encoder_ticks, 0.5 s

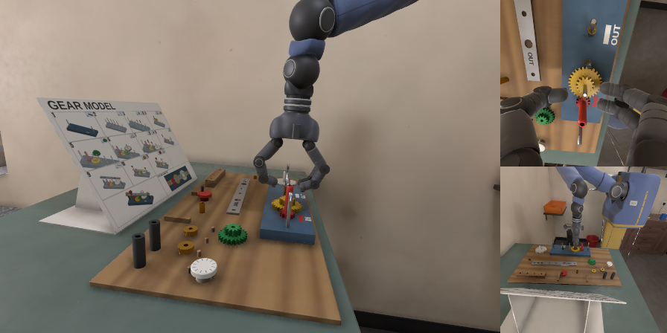R joints -1 113 -16 128 -62 7 -50, 465 -599 90, 2 0 -100, -100 5 -2, 48, tips 0 -36 159, 15 35 160, -15 34 160. Torso joints 603. Base. Camera 543 -32 272, 3 -97 -24, -100 -4 6
2039,3338,1863,3503,1343,2133,1474,48,0,-36,159,15,35,160,-15,34,160,603,0,0,2048

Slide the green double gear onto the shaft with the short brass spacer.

1915,3363,2053,3497,1309,2182,1706,41,0,-31,157,15,30,159,-15,29,159,602,0,0,2048
